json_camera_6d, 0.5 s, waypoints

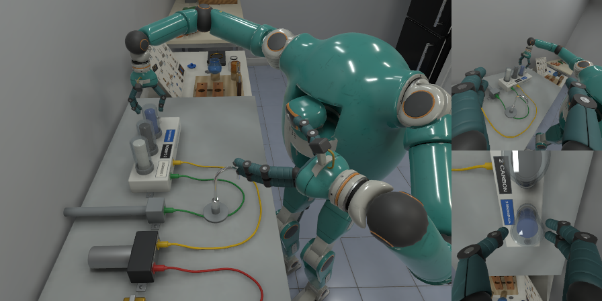R -273 -152 1112, 1 78 62, -100 3 -2, 61, tips 0 -39 146, 12 38 147, -12 38 147. L 85 -11 569, -60 -44 67, 76 -58 31, 126, tips 0 75 145, 12 -74 147, -12 -74 147. Base. Camera 1554, -2 -78 -63
{"right": {"position": [-0.273, -0.152, 1.112], "rotation": [0.038, 0.620, -0.784, -0.999, 0.034, -0.022], "gripper": 0.061, "thumb": [0.000, -0.039, 0.146], "index": [0.012, 0.038, 0.147], "middle": [-0.012, 0.038, 0.147]}, "left": {"position": [0.085, -0.011, 0.569], "rotation": [-0.252, -0.690, -0.678, 0.757, -0.577, 0.306], "gripper": 0.126, "thumb": [0.000, 0.075, 0.145], "index": [0.012, -0.074, 0.147], "middle": [-0.012, -0.074, 0.147]}, "base": [0.000, 0.000, 0.000]}

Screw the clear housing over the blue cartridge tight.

{"right": {"position": [-0.273, -0.152, 1.112], "rotation": [0.937, 0.206, -0.280, -0.348, 0.588, -0.730], "gripper": 0.062, "thumb": [0.000, -0.040, 0.146], "index": [0.012, 0.039, 0.147], "middle": [-0.012, 0.038, 0.147]}, "left": {"position": [0.085, -0.010, 0.569], "rotation": [-0.253, -0.690, -0.678, 0.757, -0.578, 0.305], "gripper": 0.126, "thumb": [0.000, 0.075, 0.145], "index": [0.012, -0.074, 0.147], "middle": [-0.012, -0.074, 0.147]}, "base": [0.000, -0.001, 0.000]}
